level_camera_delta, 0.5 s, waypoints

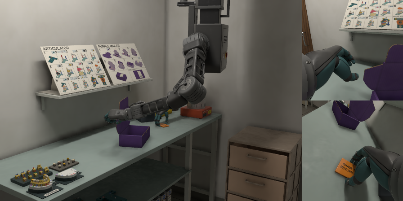R 83 657 2373, -1 100 -1, -83 -1 -56, 54, tips 15 8 124, 24 77 125, 6 78 125, -10 40 66. L -211 489 1821, -27 69 67, 94 33 4, 35, tips 15 -22 125, 23 -72 125, 6 -72 125, -10 -40 67. Base. Camera 671, 0 20 98, 100 0 0

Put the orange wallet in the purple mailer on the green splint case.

R501504497500500500484t500501500i500492500m500498501r500500500 L500500499500500500499t500500500i500499500m500500500r500500500
